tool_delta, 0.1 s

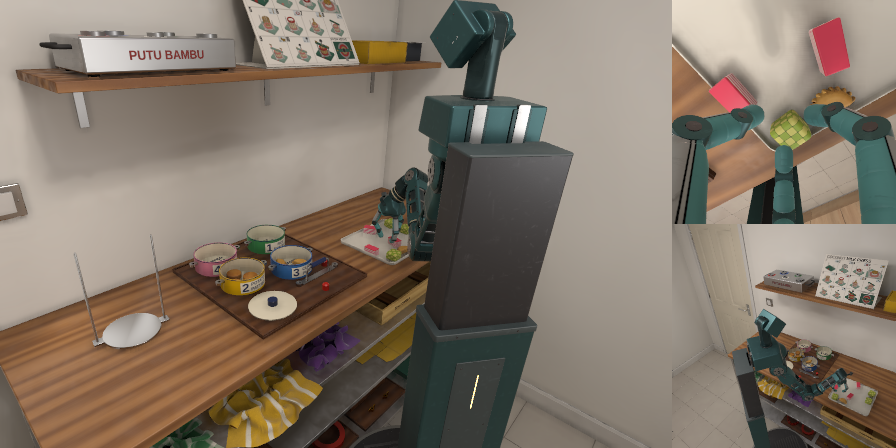R 221 678 1381, 1 100 5, 95 1 -30, 42, tips 0 -29 153, 26 15 153, -25 15 152. Base. Camera 760, 2 42 91, 100 -4 0

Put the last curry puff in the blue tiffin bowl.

R528538507500497500501t500501500i500500500m500500500 B500500500
